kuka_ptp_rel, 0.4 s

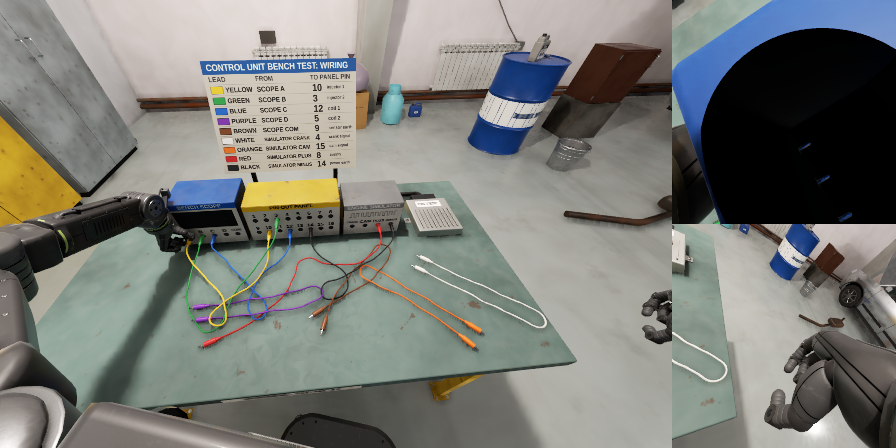R joints 110 110 -111 124 58 -65 51, 383 -488 187, 2 5 -100, 87 -50 0, 13, tips 14 21 90, 14 58 92, 6 36 62, -8 34 55, -18 33 50. L joints 75 68 -101 63 92 -56 110, 518 541 34, 36 -48 -80, 24 -78 57, 4, tips 12 -27 90, 15 -50 92, 6 -37 53, -9 -36 47, -19 -35 42. Torso joints 733. Base. Head 10 46. Camera 132 14 604, 68 12 -72, 17 -98 0

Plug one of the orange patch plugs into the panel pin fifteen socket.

L: PTP_REL {A1 2.41, A2 6.59, A3 2.11, A4 4.26, A5 1.96, A6 -5.85, A7 -17.07}
L: GRIP(15.0)
L: SET_thumb({thumb_x 1.1, thumb_y 6.2, thumb_z 0.9})
L: SET_index({index_x -1.4, index_y -8.1, index_z -0.4})
L: SET_middle({middle_x 0.0, middle_y 0.1, middle_z 5.0})
L: SET_ring({ring_x 0.3, ring_y 1.7, ring_z 6.8})
L: SET_little({little_x 0.7, little_y 2.3, little_z 5.6})
